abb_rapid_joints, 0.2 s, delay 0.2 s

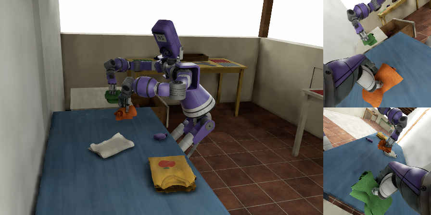R joints 101 58 -66 98 110 -77 -53, 488 -187 939, 0 0 -100, 0 100 0, 11, tips 17 36 123, 20 62 126, 4 62 125, -13 59 122. L joints 118 69 -89 107 117 -64 -50, 458 209 941, 0 0 -100, -14 99 0, 14, tips 17 -34 124, 22 -63 126, 5 -62 125, -13 -58 122. Torso joints 378. Base. Camera 734 1923 1560, -27 -91 -32, -96 27 5
T_ROB_R: MoveAbsJ [101.5,57.6,-65.6,98.1,110.4,-76.7,-53.4], vmax, fine, tool0;
T_ROB_R: g_MoveTo 11.1;
T_ROB_R: Set_thumb [17.0,36.3,123.4];
T_ROB_R: Set_index [20.4,62.4,125.5];
T_ROB_R: Set_middle [3.6,62.4,125.2];
T_ROB_R: Set_ring [-13.0,59.2,122.2];
T_ROB_L: MoveAbsJ [118.4,68.6,-88.8,107.4,116.9,-63.9,-49.8], vmax, fine, tool0;
T_ROB_L: g_MoveTo 13.6;
T_ROB_L: Set_thumb [17.5,-34.1,123.8];
T_ROB_L: Set_index [21.7,-63.4,125.6];
T_ROB_L: Set_middle [4.6,-62.1,125.5];
T_ROB_L: Set_ring [-12.8,-57.7,121.5];
Set_torso [378.4];
Set_base [0.0,0.0,0.0];

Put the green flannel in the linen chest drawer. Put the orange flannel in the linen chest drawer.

T_ROB_R: MoveAbsJ [99.5,63.6,-64.1,104.1,112.2,-76.2,-53.3], vmax, fine, tool0;
T_ROB_R: g_MoveTo 0.0;
T_ROB_R: Set_thumb [19.1,63.5,111.2];
T_ROB_R: Set_index [19.8,43.9,118.5];
T_ROB_R: Set_middle [4.5,52.9,121.5];
T_ROB_R: Set_ring [-12.6,56.1,121.1];
T_ROB_L: MoveAbsJ [118.2,71.1,-88.3,112.2,116.1,-63.1,-47.5], vmax, fine, tool0;
T_ROB_L: g_MoveTo 0.6;
T_ROB_L: Set_thumb [18.4,-63.0,111.4];
T_ROB_L: Set_index [20.1,-45.0,118.8];
T_ROB_L: Set_middle [4.7,-52.3,121.2];
T_ROB_L: Set_ring [-11.8,-54.7,120.4];
